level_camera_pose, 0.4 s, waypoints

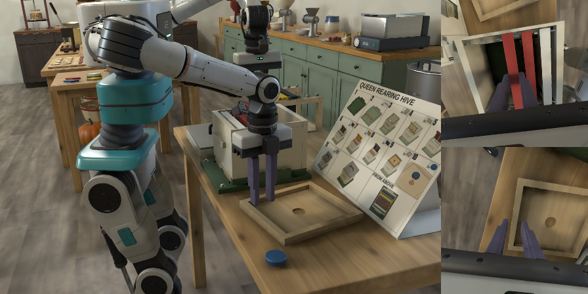R 80 455 868, 0 100 0, 90 0 44, 30. L 96 331 1184, 0 100 1, -96 0 -27, 21. Base. Camera 529, -1 35 94, 100 4 0
R520614467500600500590500544030 L524583546500600501404500473021 B500500500

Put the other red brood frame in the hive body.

R520614467500600500589500545030 L524588546500600500404500472000 B499500500
